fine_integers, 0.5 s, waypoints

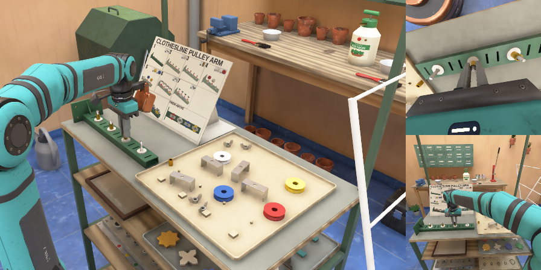R 443 331 57, 0 0 -100, -7 100 0, 13. Camera -21 -685 667, 53 69 -49, 80 -61 2
44278,33053,5672,1158,-31355,-9,1282

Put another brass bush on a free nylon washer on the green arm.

44275,33099,5206,1159,-31369,-30,2682
